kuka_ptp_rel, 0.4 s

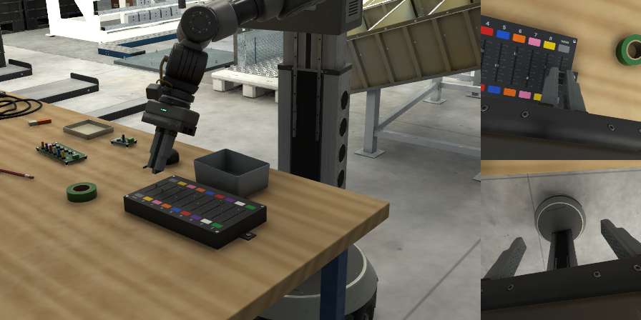R joints 137 16 -106 127 -60 34 -156, 375 -97 343, 0 0 -100, 0 -100 0, 110. L joints 87 -9 -122 31 -47 7 132, 772 42 83, 46 -8 -89, -18 -98 0, 9. Torso joints 744. Camera 1667 761 533, -80 -47 -36, -50 87 -2

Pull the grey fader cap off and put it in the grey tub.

R: PTP_REL {A1 0.09, A2 0.12, A3 0.05, A4 0.11, A5 0.00, A6 0.05, A7 0.03}
L: PTP_REL {A1 6.35, A2 12.37, A3 5.44, A4 28.44, A5 -9.61, A6 -5.25, A7 10.23}
L: GRIP(0.0)
